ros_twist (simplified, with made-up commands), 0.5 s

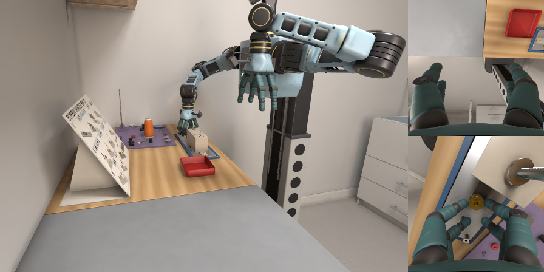R 336 -218 35, 0 1 -100, 85 52 0, 27, tips 18 -21 131, 19 22 131, -19 17 129, -19 -17 130. L 286 360 292, 0 0 -100, 0 -100 0, 112, tips 19 66 131, 19 -66 131, -19 -66 131, -19 66 131. Base. Camera 658 1001 406, -30 -91 -29, -95 31 2

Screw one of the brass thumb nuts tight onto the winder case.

right_twist: {linear: {x: -0.025, y: -0.010, z: 0.000}, angular: {x: 0.00, y: 0.01, z: -1.43}}
right_gripper: {position: 0.004}
right_thumb: {thumb_x: 0.000, thumb_y: 0.039, thumb_z: -0.019}
right_index: {index_x: 0.000, index_y: -0.060, index_z: -0.030}
right_middle: {middle_x: 0.000, middle_y: -0.056, middle_z: -0.031}
right_ring: {ring_x: 0.000, ring_y: 0.056, ring_z: -0.033}
left_twist: {linear: {x: 0.000, y: 0.000, z: 0.000}, angular: {x: 0.00, y: 0.00, z: 0.00}}
left_gripper: {position: 0.112}
left_thumb: {thumb_x: 0.000, thumb_y: 0.000, thumb_z: 0.000}
left_index: {index_x: 0.000, index_y: 0.000, index_z: 0.000}
left_middle: {middle_x: 0.000, middle_y: 0.000, middle_z: 0.000}
left_ring: {ring_x: 0.000, ring_y: 0.000, ring_z: 0.000}
cmd_vel: {linear: {x: 0.000, y: 0.000}, angular: {z: 0.000}}
